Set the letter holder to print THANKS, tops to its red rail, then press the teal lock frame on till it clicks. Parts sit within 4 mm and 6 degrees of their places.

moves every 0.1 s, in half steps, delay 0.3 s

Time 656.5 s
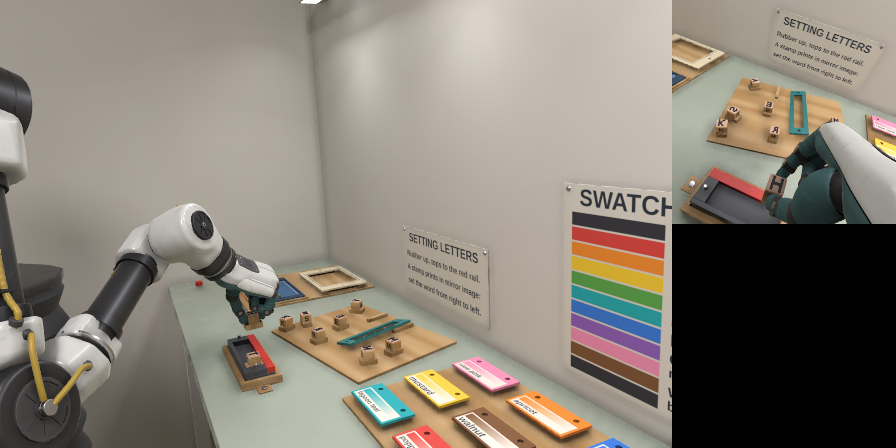C510 R458582459486592536592499539007t515531625i516562626m507544567r490541559l478540553e414567362

hold
hold
hold
R497500504
R495500505
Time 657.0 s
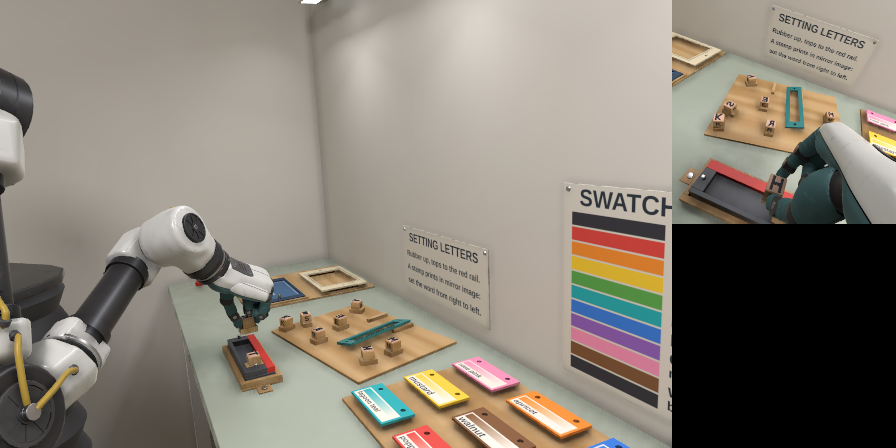C510 R458582458485592536592500539007t515531625i516562626m507544567r490541559l478540553e415567361

hold
hold
hold
R500516500500504502500
R500532498502506502500
R500542498502506502500
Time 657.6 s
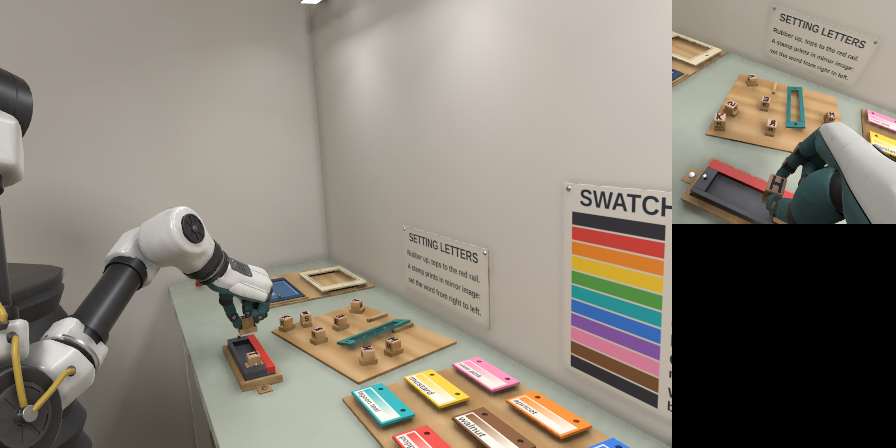C510 R457582459485592536592500539007t515531625i516562626m507544567r490541559l478540553e413567362

R498536500
R498532502500502500500
R498528502
R498518502
Rt502507498
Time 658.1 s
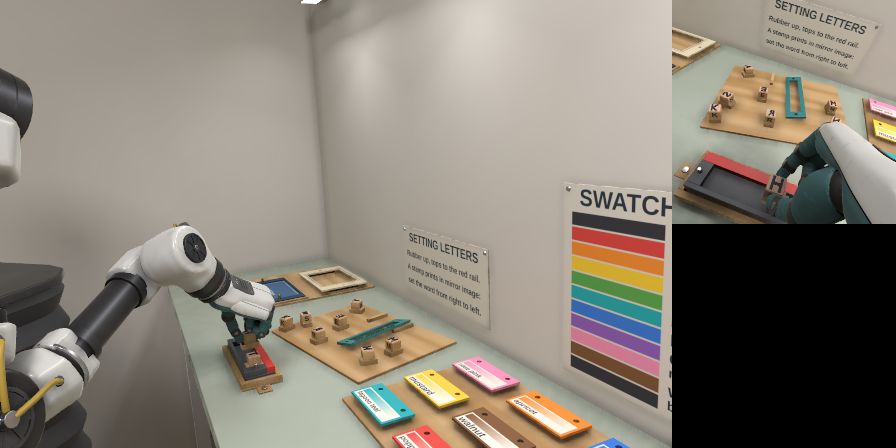C510 R457591458485592537593501536007t515531625i516562626m507544567r490541559l478540553e409567360

hold
hold
hold
R500498502501496496500
R500500502501494494500
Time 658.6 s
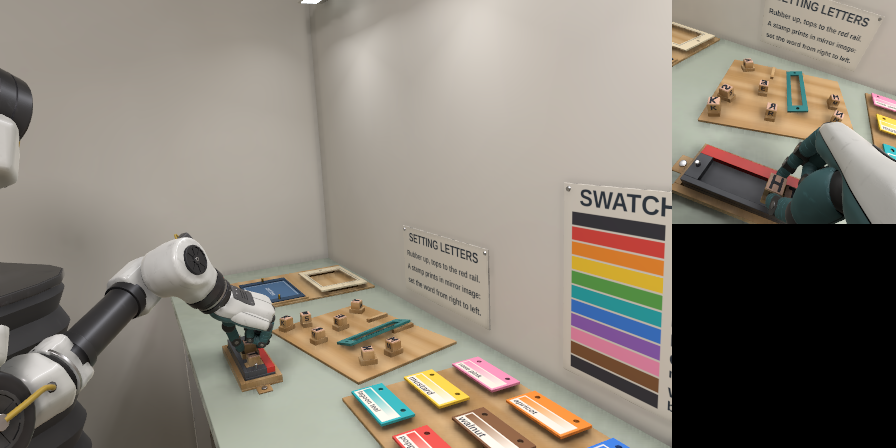C510 R457593458486592537593501535007t516532625i516562626m507544567r490541559l478540553e408567360

R500504502501494494500
R498508502
R498510502
R498512502
R500508502
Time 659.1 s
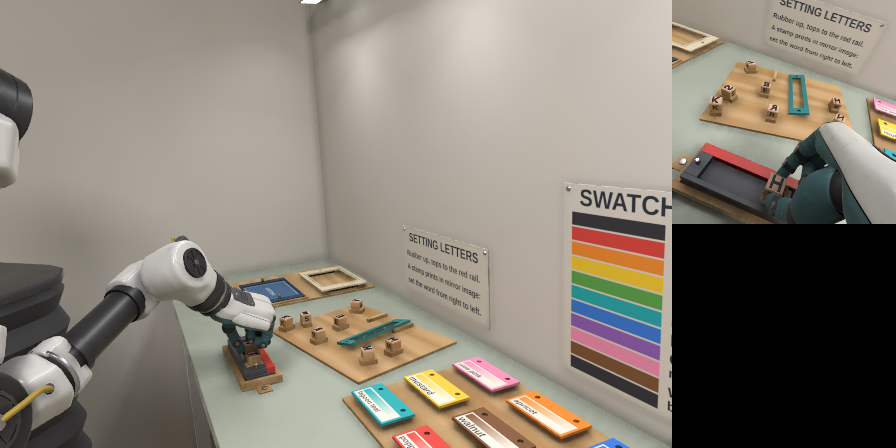C510 R458594458487592537592497539007t516532625i516562626m507544567r490541559l478540553e408567359

R500506500
R500504500
hold
R500500502t500506498
hold
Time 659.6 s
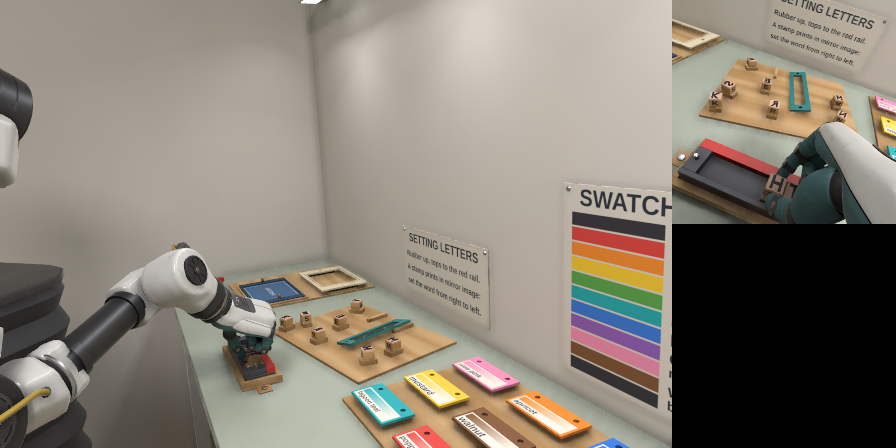C510 R458596457487592537592497539007t516531625i516562626m507544567r490541559l478540553e407566358

hold
R498498502
hold
Rt499503499i500497499
Rt500499500i500499500
